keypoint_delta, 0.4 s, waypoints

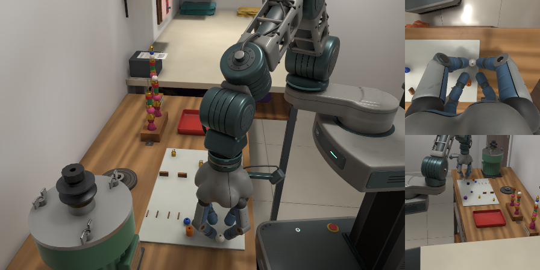R 44 500 455, 0 100 0, -77 0 -64, 28, tips 0 -23 157, 23 0 157, 0 23 158, -23 0 158. Base. Camera 555, 1 53 85, 100 -1 0

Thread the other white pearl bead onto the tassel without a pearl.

R500530500504500503497500497t500500500i501500500m500500500r500500500 B500500500
